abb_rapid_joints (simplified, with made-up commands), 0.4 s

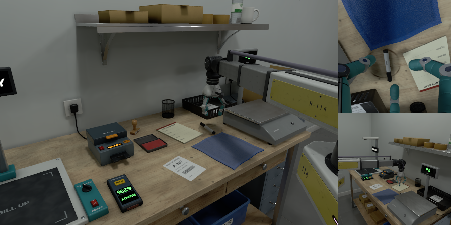R joints 63 136 136 0 -90 -62, 375 -634 130, 0 0 -100, 100 -1 0, 63, tips 0 -47 147, 31 18 138, -31 18 138. Torso joints 756. Camera 396 460 553, 16 -92 -37, -98 -18 0
MoveAbsJ [62.9,136.1,136.2,0.0,-90.1,-62.0], v10, fine, tool0;
g_MoveTo 62.8;
Set_thumb [0.0,-46.8,146.5];
Set_index [30.9,17.9,138.0];
Set_middle [-30.9,17.8,138.0];
Set_torso [755.8];

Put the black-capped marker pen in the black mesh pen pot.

MoveAbsJ [63.0,143.8,143.8,0.0,-90.1,-32.8], v80, fine, tool0;
g_MoveTo 47.8;
Set_thumb [0.0,-31.1,134.5];
Set_index [27.9,15.9,133.0];
Set_middle [-28.0,15.8,133.9];
